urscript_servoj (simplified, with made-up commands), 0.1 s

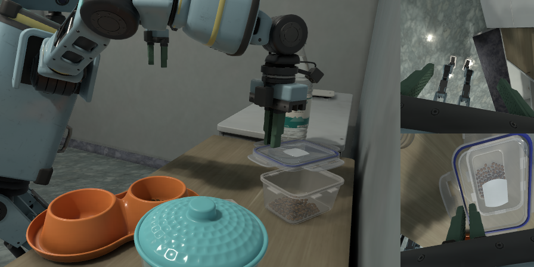R joints 8 121 -8 71 -53 78 -21, 407 -670 129, 1 0 -100, 1 -100 0, 8. L joints 140 10 -86 87 -65 99 -100, 432 -13 231, 0 0 -100, 0 -100 0, 110. Torso joints 434. Camera -34 -1111 329, 49 82 -30, 86 -51 3
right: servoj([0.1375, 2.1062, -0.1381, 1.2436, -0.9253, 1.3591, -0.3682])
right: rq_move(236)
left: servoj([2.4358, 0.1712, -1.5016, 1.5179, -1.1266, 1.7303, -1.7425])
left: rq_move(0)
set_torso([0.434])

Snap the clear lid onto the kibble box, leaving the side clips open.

right: servoj([0.1111, 2.1033, -0.1212, 1.2113, -0.9252, 1.3601, -0.3941])
right: rq_move(255)
